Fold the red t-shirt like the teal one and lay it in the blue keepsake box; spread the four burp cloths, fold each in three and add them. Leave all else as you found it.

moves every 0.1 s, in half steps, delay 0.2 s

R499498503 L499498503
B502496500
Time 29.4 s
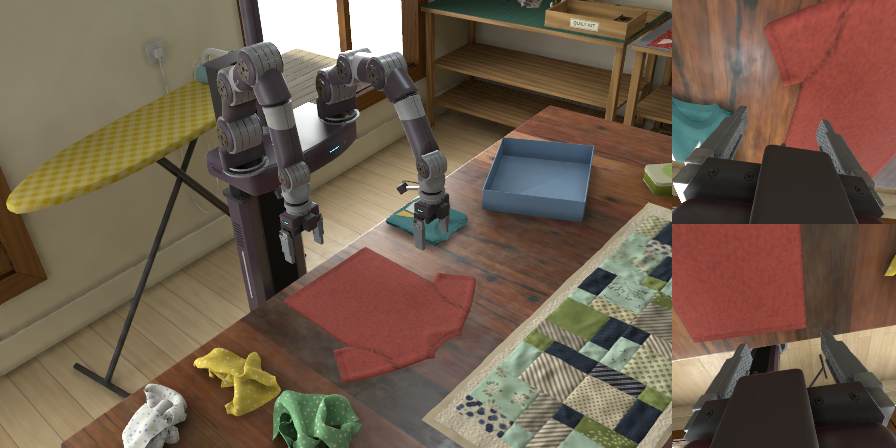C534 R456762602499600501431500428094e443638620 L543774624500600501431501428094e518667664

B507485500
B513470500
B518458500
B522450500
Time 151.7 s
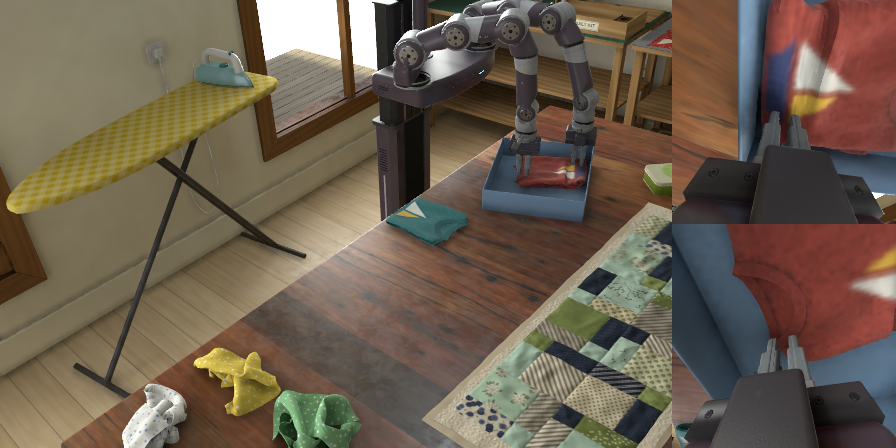C534 R630798738500600500593500464014e616673743 L680797749500600501407500537014e658680775

R498518501 L498510501
R498516501 L498510501
R498512501 L498506501
R498508501 L498504501
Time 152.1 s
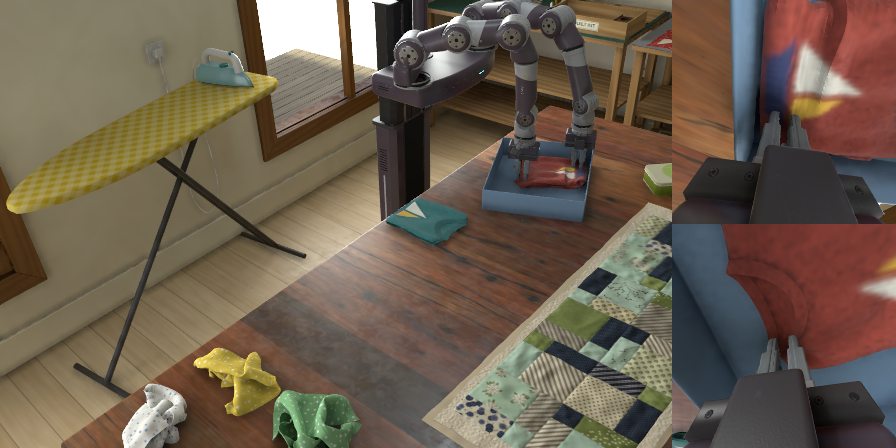C534 R630803738500600500593500464014e617677743 L680800749500600500407500537014e658682775

R496506502
hold
hold
hold
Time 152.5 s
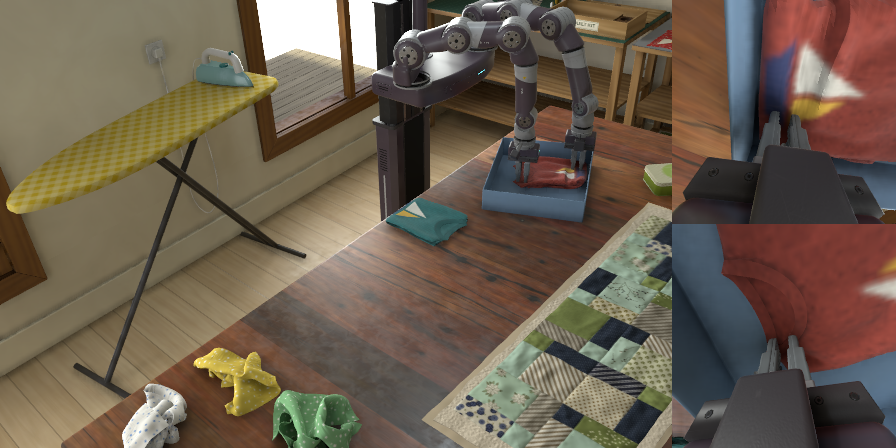C534 R630804738500600500593500464014e617677743 L680800749500600500407500537014e658683775

L499504503
R496502502 L499506503
R495502502 L498506501
R495504504
R495504509
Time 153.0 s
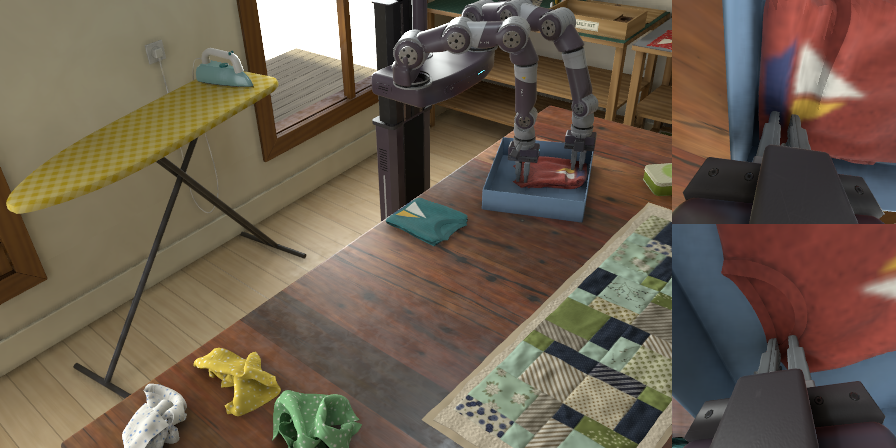C534 R630803738501600500593499464014e617677743 L680801749500600500407500537014e658684775

R492502512
R491502515
R493502514
R495502513
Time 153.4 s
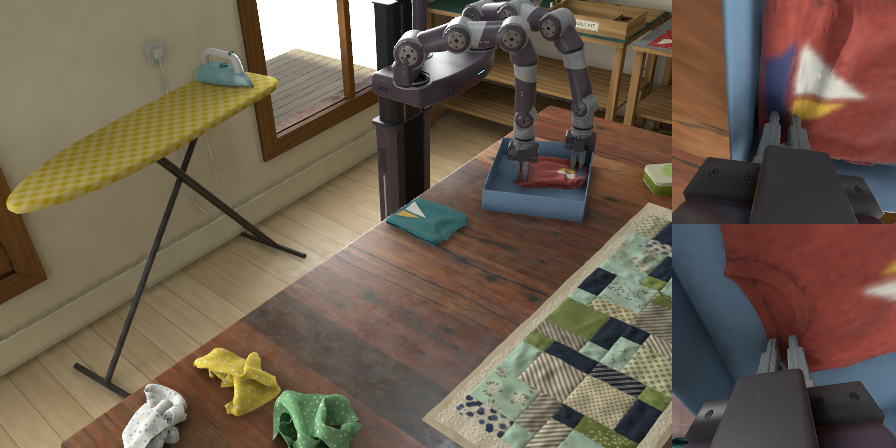C534 R630804740500600500593500463014e617677744 L680801749500600500407500537014e658684775

R496500511
R496500511
R496500511
R496500511
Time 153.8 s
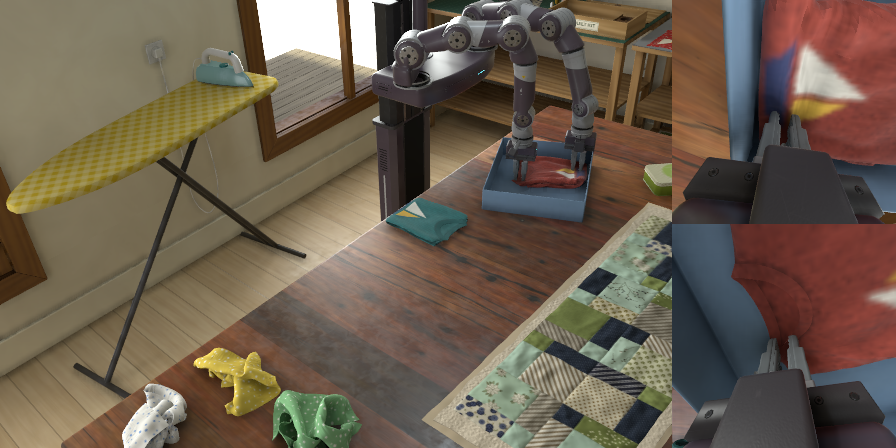C534 R629804742500600500593500464014e618677745 L680801749500600500407500537014e658684775

R495500509
R496500506
hold
hold
